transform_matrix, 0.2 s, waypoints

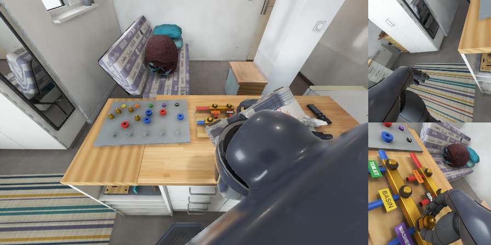R 246 -676 990, 0 0 -100, 97 -22 0, 23, tips 14 26 124, 23 63 125, 6 65 125, -10 42 56, -22 42 51. L 422 329 1065, 0 0 -100, -100 0 0, 96, tips 15 12 123, 21 -106 124, 4 -106 125, -13 -107 122, -28 -104 102. Base. Head -45 48. Camera 88 -56 1551, 47 -47 -74, -71 -71 0
right matrix: 0.222 0.975 0.001 0.246 0.975 -0.222 0.000 -0.676 0.001 0.001 -1.000 0.990; gripper: 0.023; thumb: 0.014 0.026 0.124; index: 0.023 0.063 0.125; middle: 0.006 0.065 0.125; ring: -0.010 0.042 0.056; little: -0.022 0.042 0.051
left matrix: 0.000 -1.000 -0.002 0.422 -1.000 0.000 -0.001 0.329 0.001 0.002 -1.000 1.065; gripper: 0.096; thumb: 0.015 0.012 0.123; index: 0.021 -0.106 0.124; middle: 0.004 -0.106 0.125; ring: -0.013 -0.107 0.122; little: -0.028 -0.104 0.102
base: 0.000 0.000 0.000
head: -0.784 0.837

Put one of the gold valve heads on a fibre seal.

right matrix: 0.538 0.843 -0.003 0.246 0.843 -0.538 0.004 -0.676 0.002 -0.005 -1.000 0.990; gripper: 0.008; thumb: 0.017 0.044 0.120; index: 0.023 0.055 0.123; middle: 0.006 0.056 0.122; ring: -0.010 0.041 0.057; little: -0.021 0.041 0.051
left matrix: 0.000 -1.000 -0.002 0.422 -1.000 0.000 0.000 0.329 0.000 0.002 -1.000 1.065
